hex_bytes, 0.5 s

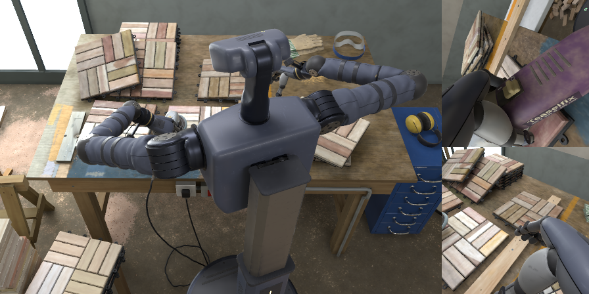R 198 1087 1256, -47 87 -16, -31 0 95, 94, tips 15 -8 124, 21 101 125, 4 101 125, -12 102 122, -28 101 104. L -205 1289 1183, 11 93 36, -96 2 26, 44, tips 16 -9 126, 21 -70 125, 4 -67 127, -13 -74 123, -28 -100 105. Base. Camera 1380, 0 75 66, 100 -1 0

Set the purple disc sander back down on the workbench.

8008008008008008000478008008008008008008008008008008008008008008008BF8099D08307E7887B417F780C7F97F580D7F8800800800800800800800800800800800800
